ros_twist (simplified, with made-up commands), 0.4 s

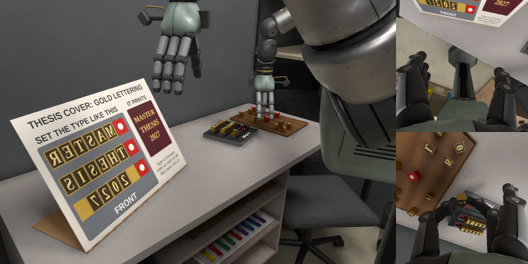R 332 -513 940, -3 5 -100, -33 94 6, 14, tips 0 -17 144, 23 82 144, 0 15 146, -23 86 142. L 408 51 1179, 0 0 -100, 0 -100 0, 126, tips 0 76 145, 23 -74 147, 0 -74 147, -23 -74 147. Base. Camera 147 613 1316, 35 -85 -39, -92 -38 1

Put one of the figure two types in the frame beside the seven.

right_twist: {linear: {x: 0.085, y: 0.132, z: -0.003}, angular: {x: 0.00, y: 0.00, z: 1.35}}
right_gripper: {position: 0.000}
right_thumb: {thumb_x: 0.000, thumb_y: 0.000, thumb_z: 0.000}
right_index: {index_x: 0.000, index_y: 0.000, index_z: 0.000}
right_middle: {middle_x: 0.000, middle_y: 0.000, middle_z: 0.000}
right_ring: {ring_x: 0.000, ring_y: 0.000, ring_z: 0.000}
left_twist: {linear: {x: 0.000, y: 0.000, z: 0.000}, angular: {x: 0.00, y: 0.00, z: 0.00}}
left_gripper: {position: 0.126}
left_thumb: {thumb_x: 0.000, thumb_y: 0.000, thumb_z: 0.000}
left_index: {index_x: 0.000, index_y: 0.000, index_z: 0.000}
left_middle: {middle_x: 0.000, middle_y: 0.000, middle_z: 0.000}
left_ring: {ring_x: 0.000, ring_y: 0.000, ring_z: 0.000}
cmd_vel: {linear: {x: 0.000, y: 0.000}, angular: {z: 0.000}}
